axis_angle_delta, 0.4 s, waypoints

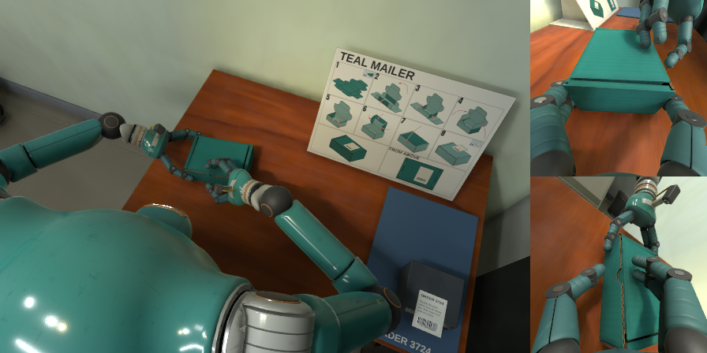R 378 44 815, 23 86 -46, 77 12 62, 36, tips 0 -27 145, 12 26 146, -12 27 146. L 434 123 783, 14 -90 -41, -99 -15 0, 111, tips 0 66 146, 12 -62 147, -12 -63 147. Base. Camera 22 -250 1644, 43 17 -89, 34 -94 -1

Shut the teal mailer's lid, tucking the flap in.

right position: -0.1 0.0 -1.3; rotation: -0.26 0.96 0.07 0.5; gripper: 3.4; thumb: 0.0 -0.1 0.1; index: 0.0 0.0 0.0; middle: 0.0 -0.6 -0.1
left position: -0.1 0.0 -0.3; rotation: 0.19 0.98 0.01 0.6; gripper: 9.6; thumb: 0.0 -1.3 0.3; index: 0.0 1.3 0.2; middle: 0.0 1.3 0.2
